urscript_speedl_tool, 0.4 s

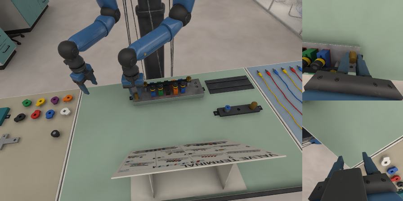R -358 572 530, 0 100 0, -39 0 -92, 60. L -119 594 486, 0 100 0, -100 0 -1, 24. Base. Camera 659, -6 80 60, 100 7 0

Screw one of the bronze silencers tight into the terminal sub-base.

speedl(in_tool([0.000, 0.000, 0.000, 0.00, 0.00, 0.00]), a=5) # right
rq_move(92) # right
speedl(in_tool([0.000, 0.002, 0.000, 0.01, 0.00, 1.31]), a=5) # left
rq_move(150) # left
set_base([0.000, 0.000, 0.000])
